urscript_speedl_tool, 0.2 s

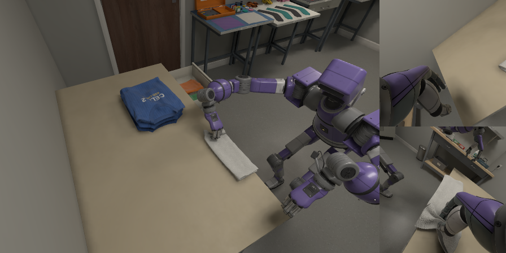R 150 877 775, -3 100 4, 48 5 -88, 8, tips 16 41 122, 20 63 125, 4 64 124, -13 59 122. L 384 764 336, 0 100 -1, 88 1 48, 41, tips 15 -19 124, 21 -74 125, 4 -75 125, -13 -75 122. Base. Camera 1697, 1 73 69, 100 -2 0

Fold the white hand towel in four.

speedl(in_tool([0.000, 0.002, -0.008, -0.01, -0.01, 0.00]), a=5) # right
rq_move(255) # right
set_thumb([0.000, 0.000, 0.000]) # right
set_index([0.000, 0.000, 0.000]) # right
set_middle([0.000, 0.000, 0.000]) # right
set_ring([0.000, 0.000, 0.000]) # right
speedl(in_tool([0.000, 0.000, 0.000, 0.00, 0.00, 0.00]), a=5) # left
rq_move(146) # left
set_thumb([0.000, 0.000, 0.000]) # left
set_index([0.000, 0.000, 0.000]) # left
set_middle([0.000, 0.000, 0.000]) # left
set_ring([0.000, 0.000, 0.000]) # left
set_base([0.000, 0.000, 0.00])
